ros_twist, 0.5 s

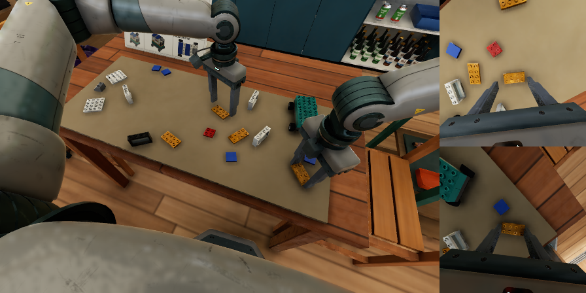R 402 -141 32, 0 0 -100, -85 -53 0, 63. L 579 136 48, 0 -1 -100, 51 86 0, 82. Base. Camera 123 20 512, 52 15 -84, 27 -96 0

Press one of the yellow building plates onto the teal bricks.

right_twist: {linear: {x: 0.206, y: 0.002, z: 0.123}, angular: {x: 0.00, y: 0.00, z: 1.15}}
right_gripper: {position: 0.053}
left_twist: {linear: {x: 0.000, y: 0.002, z: -0.001}, angular: {x: 0.00, y: 0.00, z: -0.01}}
left_gripper: {position: 0.082}
cmd_vel: {linear: {x: 0.000, y: 0.000}, angular: {z: 0.000}}
